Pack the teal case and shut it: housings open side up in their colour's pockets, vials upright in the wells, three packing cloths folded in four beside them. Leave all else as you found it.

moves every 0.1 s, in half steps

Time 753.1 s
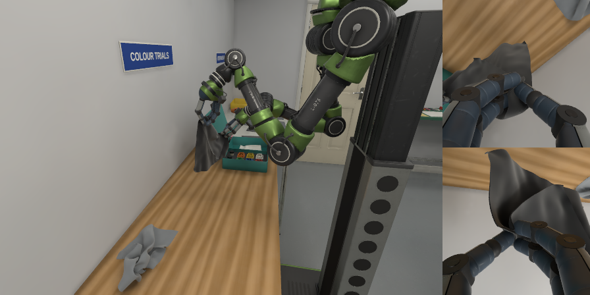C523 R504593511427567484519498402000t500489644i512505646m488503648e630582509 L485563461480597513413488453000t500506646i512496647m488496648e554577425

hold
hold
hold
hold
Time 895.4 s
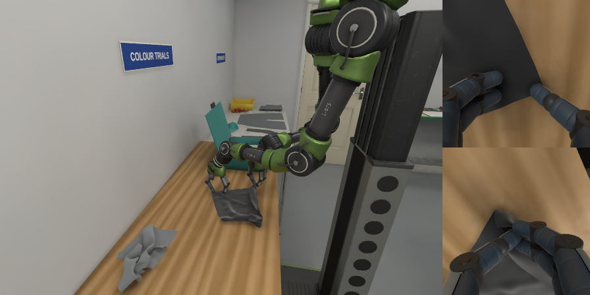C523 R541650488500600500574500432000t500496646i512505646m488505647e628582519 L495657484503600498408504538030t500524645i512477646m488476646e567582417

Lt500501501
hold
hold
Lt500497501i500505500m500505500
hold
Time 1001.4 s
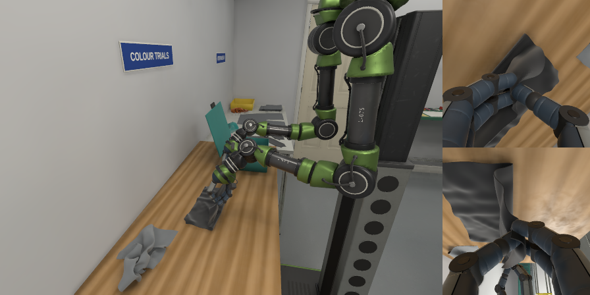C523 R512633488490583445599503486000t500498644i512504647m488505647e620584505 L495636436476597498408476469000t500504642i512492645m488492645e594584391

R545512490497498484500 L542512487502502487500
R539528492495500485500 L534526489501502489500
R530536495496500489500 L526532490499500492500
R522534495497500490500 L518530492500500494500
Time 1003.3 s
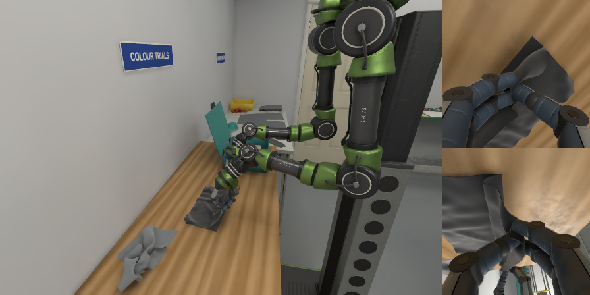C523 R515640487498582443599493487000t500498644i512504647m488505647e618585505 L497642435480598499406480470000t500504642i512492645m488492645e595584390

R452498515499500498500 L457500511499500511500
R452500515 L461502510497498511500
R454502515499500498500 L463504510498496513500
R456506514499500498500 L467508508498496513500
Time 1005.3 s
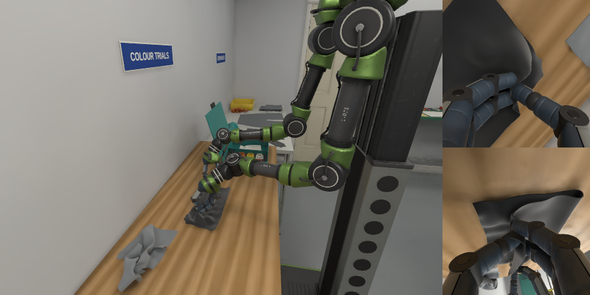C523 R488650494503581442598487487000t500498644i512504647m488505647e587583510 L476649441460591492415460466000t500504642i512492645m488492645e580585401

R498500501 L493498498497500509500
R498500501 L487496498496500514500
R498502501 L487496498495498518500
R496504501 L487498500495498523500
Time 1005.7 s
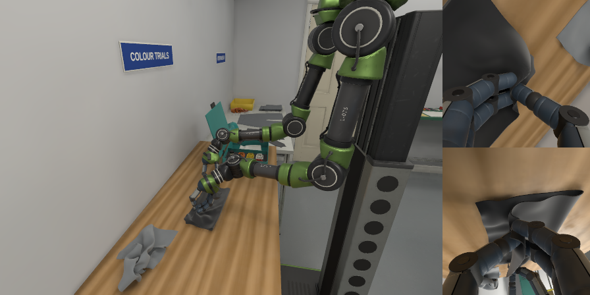C523 R487650494503581442598487487000t500498644i512504647m488505647e586583510 L473649441453588490419452466000t500504642i512492645m488492645e580585401

R496506501 L492500501495500523500
R497508503499500498500 L497506499497500516500
R495508504 L502512499
R495512506499500498500 L508520498501500496500
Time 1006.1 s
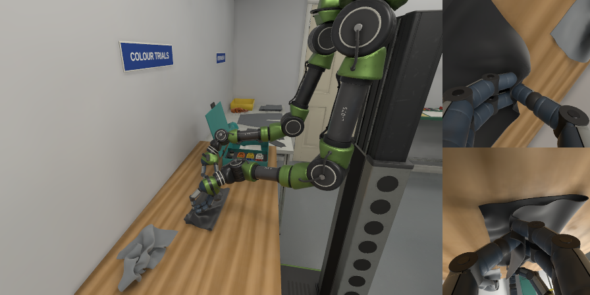C523 R486652495504581442598486487000t500498644i512504647m488505647e584582510 L472650442446583488423445467000t500504642i512492645m488492645e580585402

R495512506501500497500 L510528499502500487500
R498512507501500496500 L510528497504500480500
R497510505 L508522498505500477500
R499508504 L508516498505500475500
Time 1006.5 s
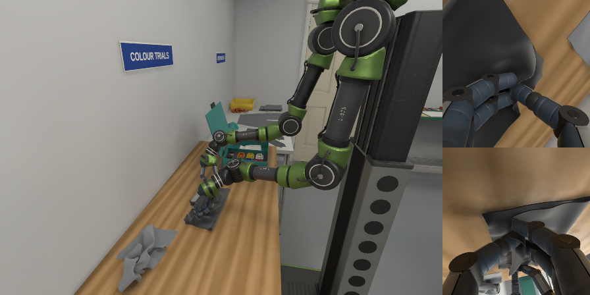C523 R485654495506581442598484487000t500498644i512504647m488505647e582582511 L474654442454588490418453466000t500504642i512492645m488492645e579585403

R501506504499500498500 L508510498505500477500
L506506498504500480500
R503502501 L504504499503500484500
hold
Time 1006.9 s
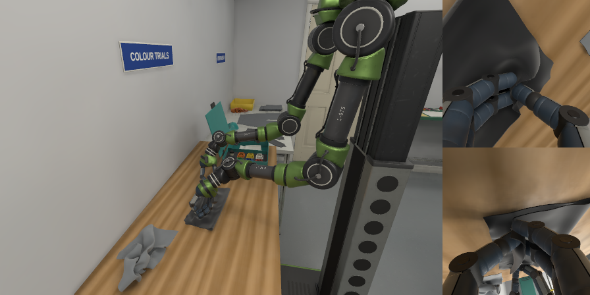C523 R485654496506581442598483487000t500498644i512504647m488505647e581581511 L474655442465593493413465465000t500504642i512492645m488492645e577585403

hold
L503500497
R503498501
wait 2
Rt500515491i500484492m500486493 L503502497501500496500t500491495i500510496m500510496
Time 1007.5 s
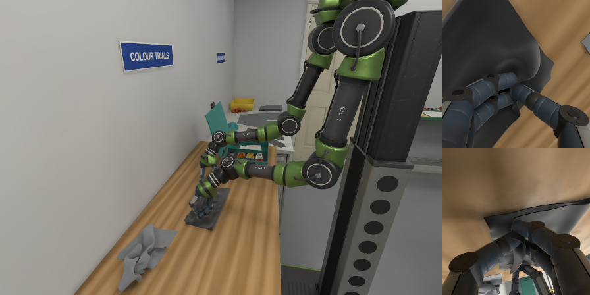C523 R485654496506581442598483487000t500498644i512504647m488505647e580581511 L474655442466594493413466465000t500504642i512492645m488492645e577585404

Rt500503497i500496496m500497497 L501502497502500493500t500504500i500498499m500498499
Rt500488501i500510499m500510499 L501502497502498487500t500520503i500484501m500484501
Rt500482502i500515500m500514500 L501502496503498484500t500526503i500479501m500479501
R500500500t500481502i500517500m500515500 L499502498503500482500t500524503i500480502m500480502
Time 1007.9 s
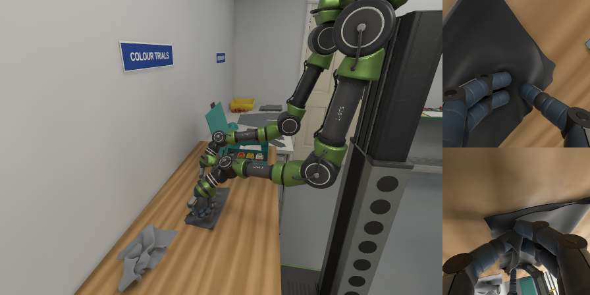C523 R485654496506581442598483487004t500490645i512510646m488511646e580581511 L474656442472596494411472464019t500518644i512482646m488481646e575585404

Rt500488501i500511500m500509500 L499500498505500482500t500513501i500488501m500489501
R497500499t500496500i500504500 L499502498504500480500t500504501i500490501m500493501
Rt500501500m500500501 L499504498504500480500i500492501
R496500501m500499500 L499504496504500480500i500492501m500495501
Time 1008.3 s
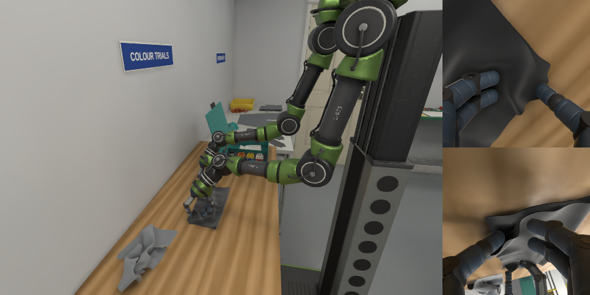C523 R485655496506581442598483487024t500479646i512520646m488520646e580581511 L474656441483598496408483464041t500530646i512472646m488472646e572584406

R494500502t500501500i500499500 L497504497504500480500
R485500505501500504500 L490504495505500482500
R477500505 L483504493505500482500i500496501
R474500504500500506500 L481502492503500484500
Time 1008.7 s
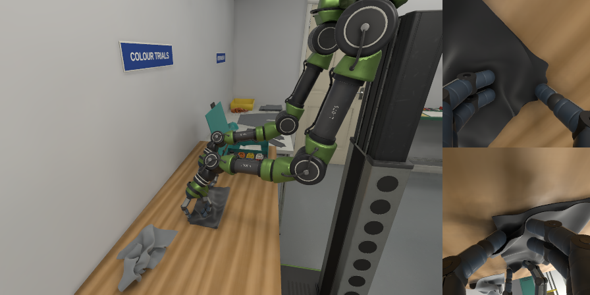C523 R482655497505581442598484487022t500480646i512519647m488519646e578580512 L473656441494600499407494464045t500530646i512467646m488468647e567583408

R476500503 L483502493503500489500i500499501
R484498503 L488500495502500493500i500501501m500501500
Li500502501m500502500
Li500504500m500503500
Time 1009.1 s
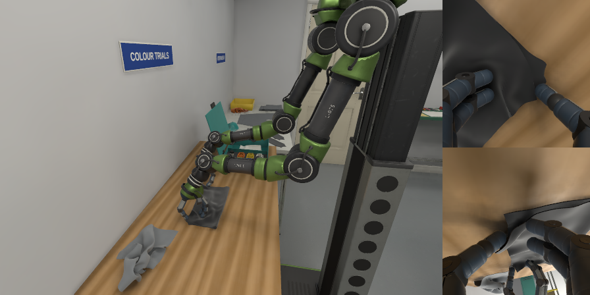C523 R479655497504581442598486487022t500480646i512519647m488519646e575579513 L470657440500600500407500464046t500530646i512466647m488468647e563582409

Li500504500m500503500
Li500505500
Li500504499
hold
Li500503499
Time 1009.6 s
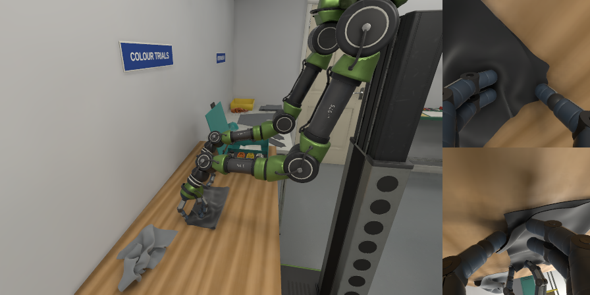C523 R479655497504581442598486487022t500480646i512519647m488519646e575579513 L470657440500600500407500464042t500530646i512471647m488470647e563582409

R501500497 L500500500i500501500
Li500499500
Li500499500m500501499
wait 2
R490498503501500502500 L500494500
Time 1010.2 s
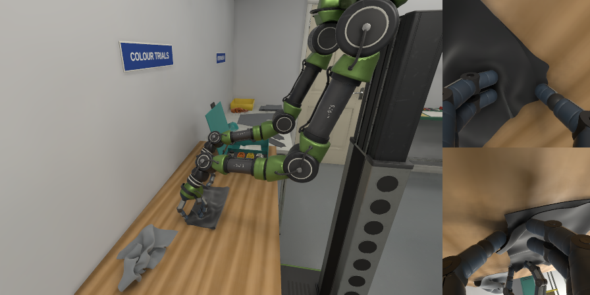C523 R479655497504581442598486487022t500480646i512519647m488519646e575579513 L470657440500600500407500464041t500530646i512471647m488471646e562582409

R478498505501500504500 L499484498
R464496507502500506500 L499468498500498500500
R457492510502500506500 L502456499500496500500
R464484507502500508500 L504448501500492500500
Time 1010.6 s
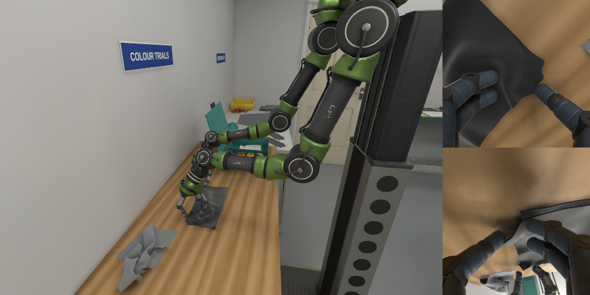C523 R473655498502582442598488487022t500480646i512519647m488519646e570577513 L470653440500600500407500463041t500530646i512471647m488472646e563582409

R475476506503500510500 L505446503501488502500
R489472504503502510500 L508448504501482502500
R498468501503502510500 L509452503501478504500
R503466501501500510500 L510456505501478504500
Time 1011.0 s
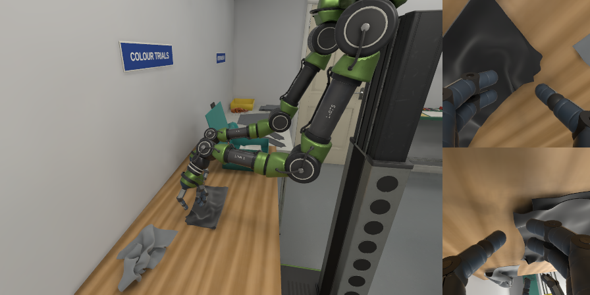C523 R470650499497583444599494486022t500480646i512519647m488519646e570578513 L471643441498600501412499453041t500530646i512471647m488472646e564583409

R504466499501500510500 L511458507503476503500
R504462501501500510500 L512462511503476501500
R506462500502500508500 L512464513503476501500
R508456499502500508500 L515468514501476502500
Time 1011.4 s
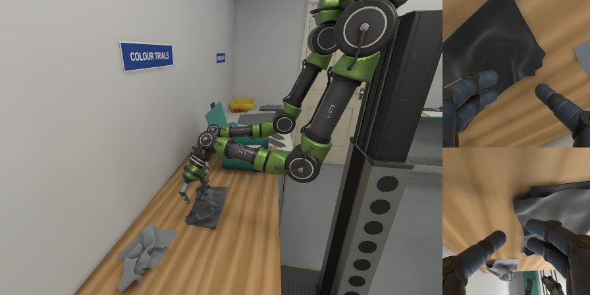C523 R470644499492583445599500486022t500480646i512519647m488519646e575580513 L472637443497600502419498441041t500530646i512471647m488472646e564583410

R510454499501500508500 L516472516501476504500
R512452498501500508500 L518476517501476504500
R512450498501500508500 L519480519503478503500
R512456498502500508500 L516486516503482501500
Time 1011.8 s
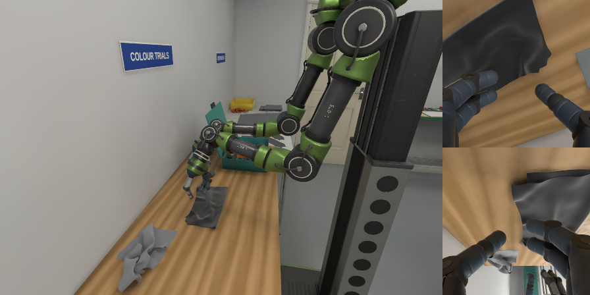C523 R472637499489583445599504486022t500480646i512519647m488519646e580581512 L475633445494600502427497431041t500530646i512471647m488472646e564583411

R510464499 L513492515503486501500
R508478499
L505498503500494500500
L502500499500498500500
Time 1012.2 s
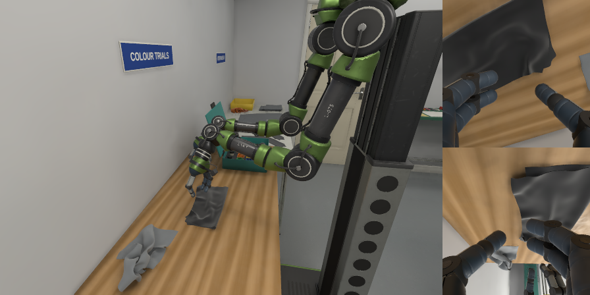C523 R473632499487583446599507486022t500480646i512519647m488519646e582582511 L476632447494600503432498426041t500530646i512471647m488472646e564582411

L502500499
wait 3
L502498499
hold
L502498499
hold
hold
R501498497499500503500 L504498499
R499496496499498504500
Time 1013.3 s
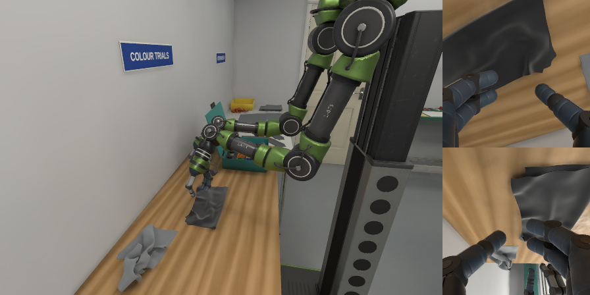C523 R473632499487583446599507486022t500480646i512519647m488519646e582582511 L476632447494600503432498426041t500530646i512471647m488472646e564582411

R495490491497498509500
R489482485494500514500
R483474478492500519500
R477464474490502526500
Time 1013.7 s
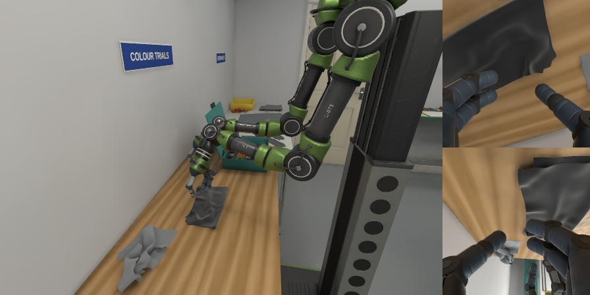C523 R470630497481580444598514487022t500480646i512519647m488519646e583582511 L476632447494600503432498426041t500530646i512471647m488472646e564582411

R474456471487502531500
R469446470485506538500
R467436470482510542500
R467428477480516544500
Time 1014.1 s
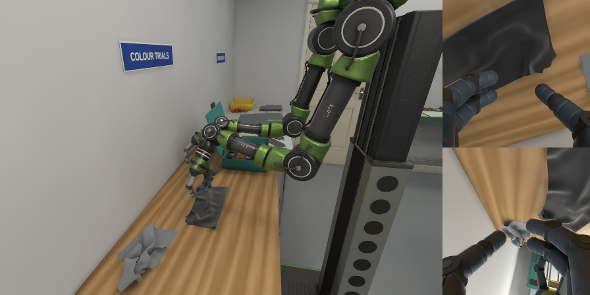C523 R465621492464570438593532482022t500480646i512519647m488519646e587583510 L476632447494600503432498426041t500530646i512471647m488472646e564582411

R468422485478522543500
R472420496475528541500
R478422509474534538500
R485428524472540532500
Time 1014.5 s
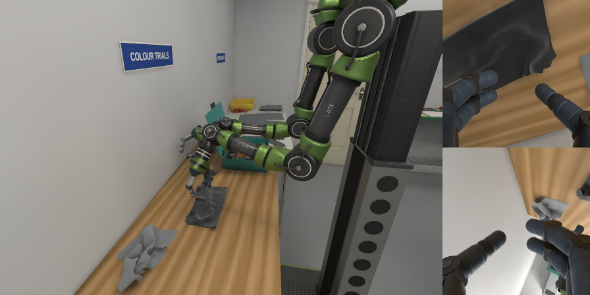C523 R459609491443553437581548467022t500480646i512519647m488519646e592584509 L476632447494600503432498426041t500530646i512471647m488472646e564582411

R493440536472546524500
R501456548471550514500
R511476555476552503500
R521490560495550497500
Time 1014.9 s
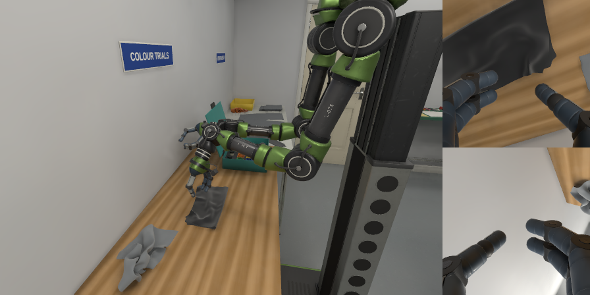C523 R457600498421534449562550439022t500480646i512519647m488519646e599585507 L476632447494600503432498426041t500530646i512471647m488472646e564582411

R533500563515546489500
R545510561530540476500
R557522553533534466500
R568532543533528458500
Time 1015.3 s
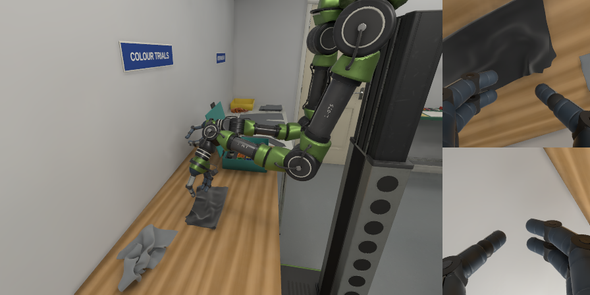C523 R464601510414546477547552429022t500480646i512519647m488519646e606585507 L476632447494600503432498426041t500530646i512471647m488472646e564582411

R579540531532520454500
R588542520530512449500
R595544508527502447500
R598542498525494446500
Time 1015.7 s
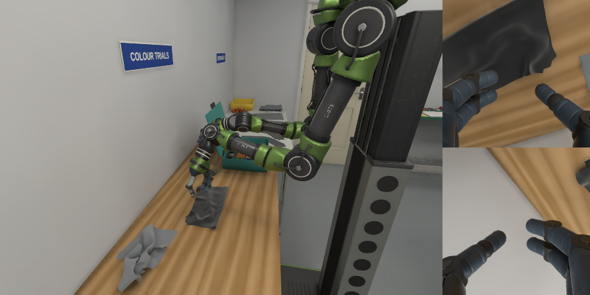C523 R478609515430571495555550433022t500480646i512519647m488519646e613585507 L476632447494600503432498426041t500530646i512471647m488472646e564582411

R599540489521488447500
R598532484519484448500
R593526481516480451500
R588520478515476455500
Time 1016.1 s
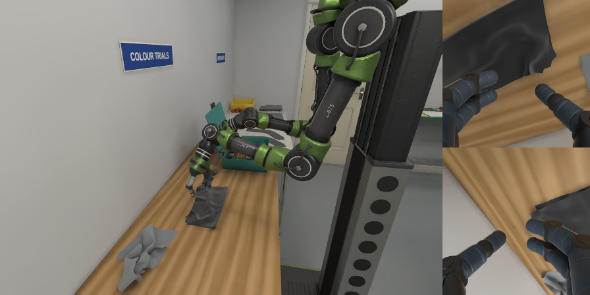C523 R495615513455589500574537444022t500480646i512519647m488519646e619585507 L476632447494600503432498426041t500530646i512471647m488472646e564582411

R579516479513474460500
R571510479510474465500
R559506481508476472500
R548504485505480477500
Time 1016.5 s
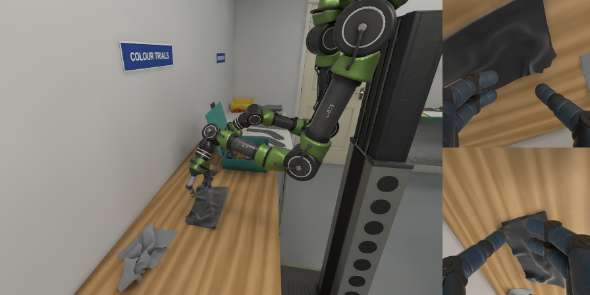C523 R508618510475597501588523458022t500480646i512519647m488519646e622584508 L476632447494600503432498426041t500530646i512471647m488472646e564582411

R536500488503486484500
R525500492503490489500
hold
hold
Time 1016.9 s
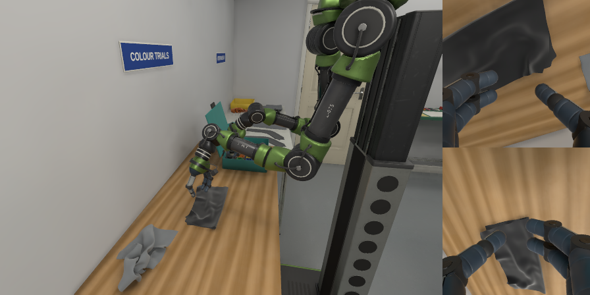C523 R513618508483598501592517465022t500480646i512519647m488519646e623584508 L476632447494600503432498426041t500530646i512471647m488472646e564582411

hold
hold
L503500501500498500500t500506500i500493500m500493501
L506504505500494500500t500515500i500485500m500485501
L507508510499490498500t500522499i500477500m500477500
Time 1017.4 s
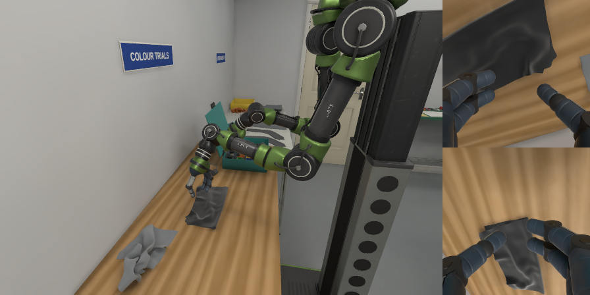C523 R513618508483599501592516465022t500480646i512519647m488519646e623584508 L476632448494600503433498426052t500535646i512466647m488466647e564582412

L511510513499486498500t500527500i500473500m500473500
L509512516499486498500t500526500i500472500m500472500
L511512515499484498500t500525500i500475500m500475500
L511514515499484496500i500484499m500484499
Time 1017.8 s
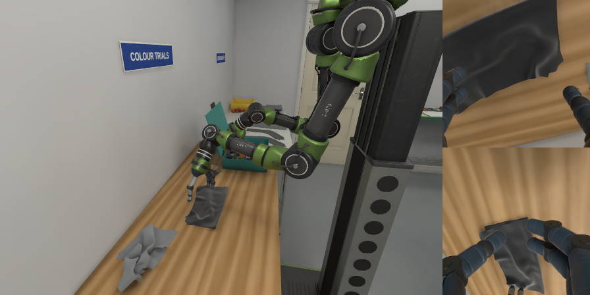C523 R513618508483599501592516465022t500480646i512519647m488519646e623584508 L478635450495600502440498420116t500566646i512434647m488434648e562582414

L512512517499484498500
L510512518499484498500
L512512517499484498500
L509512516499484496500
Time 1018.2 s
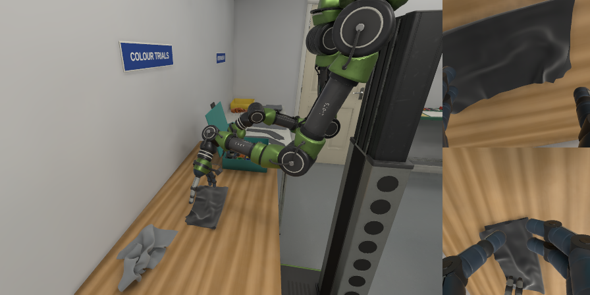C523 R513618508483599501592516465022t500480646i512519647m488519646e623584508 L479637453496600501448498415126t500575646i512427647m488427647e560581416

L512514517501484496500
L510514518501484497500
L511514515499484498500
L509512516499484498500
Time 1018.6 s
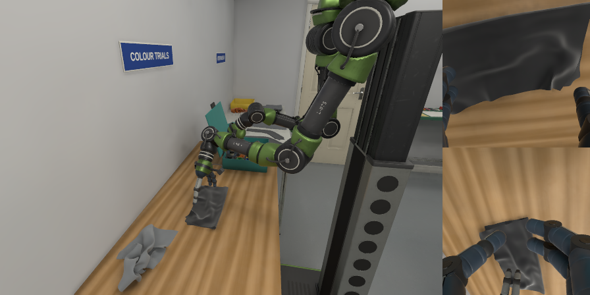C523 R513618508483599501592516465022t500480646i512519647m488519646e623584508 L481640456498600500456499410126t500575646i512426647m488426647e558580419

L511512515499484498500
L511514515499484498500
L512514517499486498500
L509518516501486497500
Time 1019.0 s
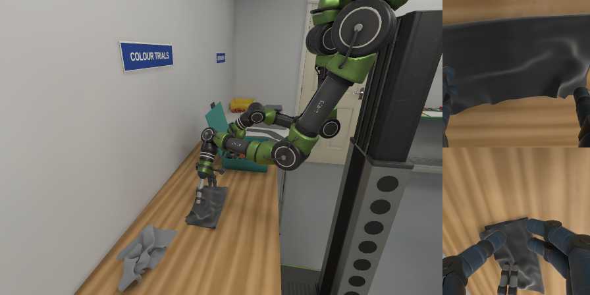C523 R513618508483599501592516465022t500480646i512519647m488519646e623584508 L482642459498600500464499407126t500575646i512426647m488426647e556578421

L509522516501486497500
L508528512501486497500
L508532512499486498500
L507536510500488500500
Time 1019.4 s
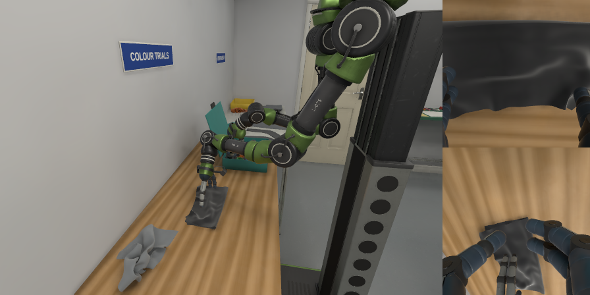C523 R513618508483599501592516465022t500480646i512519647m488519646e623584508 L484646462500600500471500404126t500575646i512426647m488426647e554577424

L507540508500488500500
L504540507
L503538503
L504532501
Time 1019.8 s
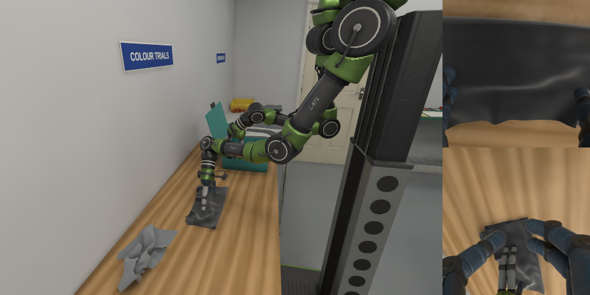C523 R513618508483599501592516465022t500480646i512519647m488519646e623584508 L485654463500600499478500403126t500575646i512426647m488426647e552575426

L502524499
L502514499
hold
hold
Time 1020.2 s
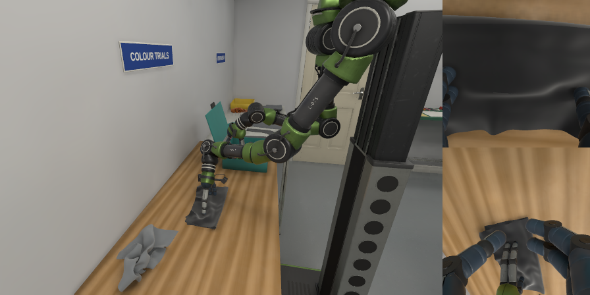C523 R513618508483599501592516465022t500480646i512519647m488519646e623584508 L485657463500600500478500403126t500575646i512426646m488426647e551575427

hold
L501502497
L501506497
Lt500500499
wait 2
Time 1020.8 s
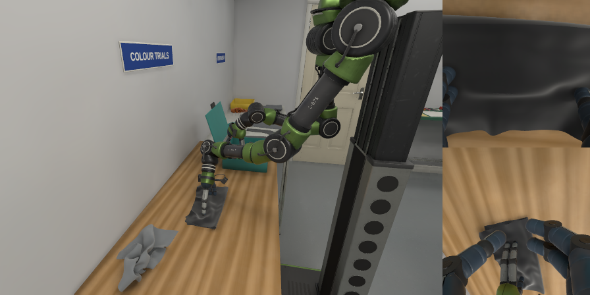C523 R513618508483599501592516465022t500480646i512519647m488519646e623584508 L485657463500600500478500403126t500576645i512426646m488426646e551575427

L504504499500504500500t500499500
L508504499500510500500
L513504502498518501500t500499501
L518502503498526501500
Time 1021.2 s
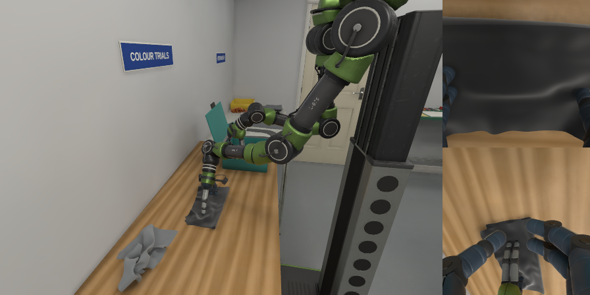C523 R513618508483599501592516465022t500480646i512519647m488519646e623584508 L485657464500600500472500404126t500576645i512426646m488425646e552576426

L518502503498530501500i500500501
L520504502500532500500t500498501
L518504503500532500500m500501501
L520504502500532500500t500498501
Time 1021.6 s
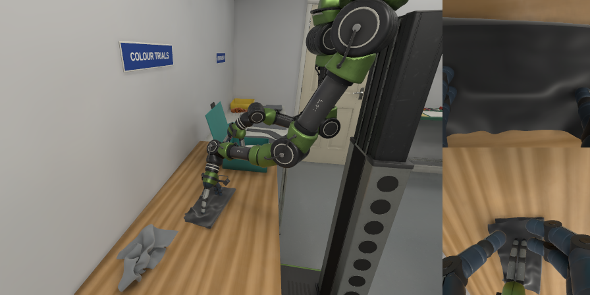C523 R513618508483599501592516465022t500480646i512519647m488519646e623584508 L488657464500600500455500411126t500576645i512425647m488425646e556578424

L520502502498532501500t500497501i500502500
L520504502498532501500i500502501
L520504502500532500500m500502501
L520504502500534500500i500502501
